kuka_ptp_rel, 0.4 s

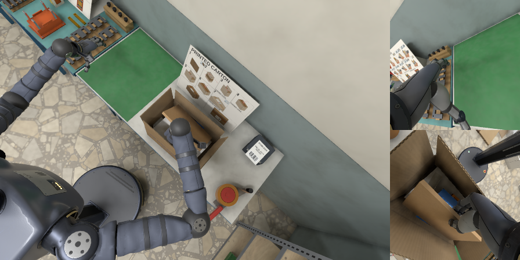R joints 76 51 -73 101 82 -88 -132, 565 -237 1061, 69 10 -72, -73 6 -68, 7, tips 16 36 124, 21 58 125, 4 58 125, -12 56 121, -27 56 109. L joints 35 33 -16 92 25 -84 26, 628 331 1000, 0 -2 -100, -98 -20 0, 96, tips 15 36 106, 21 -130 107, 4 -130 108, -13 -131 104, -31 -125 84. Torso joints 786. Base. Camera 314 -335 1969, 30 6 -95, 56 -82 13

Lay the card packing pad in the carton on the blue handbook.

R: PTP_REL {A1 -0.05, A2 -0.74, A3 0.08, A4 -2.25, A5 1.95, A6 -1.22, A7 -1.26}
R: GRIP(0.0)
R: SET_thumb({thumb_x 0.4, thumb_y -4.1, thumb_z 2.0})
R: SET_index({index_x -0.3, index_y 3.5, index_z 1.8})
R: SET_ring({ring_x -0.4, ring_y 1.3, ring_z 0.4})
L: PTP_REL {A1 0.07, A2 -0.05, A3 -0.04, A4 -0.14, A5 -0.02, A6 0.04, A7 -0.03}
